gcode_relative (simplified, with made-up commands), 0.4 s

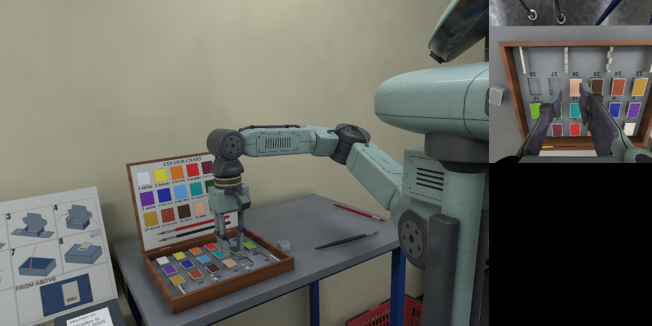R 545 292 66, 0 0 -100, -10 99 0, 30. Base. Camera -176 548 422, 90 -38 -20, -40 -92 -6

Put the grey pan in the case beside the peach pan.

G91 G1 X20.8 Y-82.4 Z7.0 A-0.1 B0.3 C-11.0 S30.0
